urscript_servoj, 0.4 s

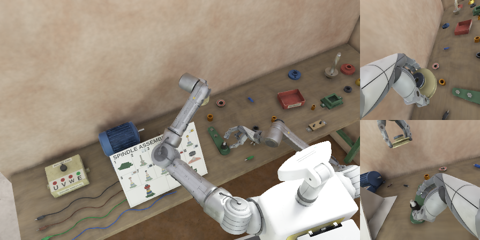R joints 26 24 -25 114 -144 61 -112, 565 47 72, 4 80 -61, 100 -5 0, 46, tips 13 19 134, 26 81 135, 7 81 135, -11 44 71. L joints 71 43 -42 89 72 -78 13, 761 136 242, 0 0 -100, -77 64 0, 79, tips 11 -4 134, 25 -99 136, 6 -98 136, -11 -94 131. Torso joints 697. Camera -292 502 1518, 59 -14 -80, -29 -96 -5
servoj([0.4569, 0.4114, -0.4349, 1.9863, -2.5090, 1.0608, -1.9616]) # right
rq_move(142) # right
set_thumb([0.013, 0.019, 0.134]) # right
set_index([0.026, 0.081, 0.135]) # right
set_middle([0.007, 0.081, 0.135]) # right
set_ring([-0.011, 0.044, 0.071]) # right
servoj([1.2464, 0.7569, -0.7260, 1.5516, 1.2500, -1.3647, 0.2331]) # left
rq_move(61) # left
set_thumb([0.011, -0.004, 0.134]) # left
set_index([0.025, -0.099, 0.136]) # left
set_middle([0.006, -0.098, 0.136]) # left
set_ring([-0.011, -0.094, 0.131]) # left
set_torso([0.697])

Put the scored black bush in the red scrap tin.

servoj([0.4393, 0.3582, -0.4719, 1.9366, -2.5698, 1.0170, -1.9745]) # right
rq_move(207) # right
set_thumb([0.015, 0.034, 0.134]) # right
set_index([0.026, 0.069, 0.135]) # right
set_middle([0.007, 0.070, 0.135]) # right
servoj([1.2486, 0.7581, -0.7246, 1.5540, 1.2510, -1.3670, 0.2348]) # left
rq_move(99) # left
set_thumb([0.011, -0.040, 0.130]) # left
set_index([0.023, -0.078, 0.136]) # left
set_middle([0.006, -0.087, 0.135]) # left
set_ring([-0.011, -0.089, 0.131]) # left
